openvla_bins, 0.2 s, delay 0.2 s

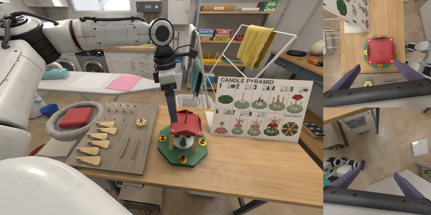R 470 417 87, 0 78 63, 86 33 -40, 128. L 45 -1 472, 19 77 61, -1 63 -78, 128. Base. Head 31 39. Camera 511, 0 -78 -63

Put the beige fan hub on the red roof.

128 128 128 128 128 128 255 96 135 153 129 113 105 138 128 128 128 128 128
